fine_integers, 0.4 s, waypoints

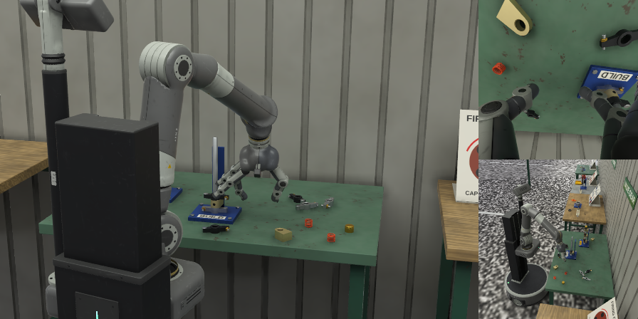R 546 -71 100, 29 10 -95, -30 95 1, 69, tips 0 -46 176, 30 124 157, 0 47 178, -30 125 157. Base. Camera -1255 -839 757, 87 41 -27, 42 -91 1
54599,-7064,9958,-4246,28074,774,6911,0,-4552,17609,3034,12422,15712,0,4689,17830,-3034,12489,15685,0,0,0

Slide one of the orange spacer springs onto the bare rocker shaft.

58627,-16781,7515,-3945,30380,78,5179,0,-3559,17509,3034,12022,16012,0,3590,17731,-3034,12186,15889,-5,-1,5
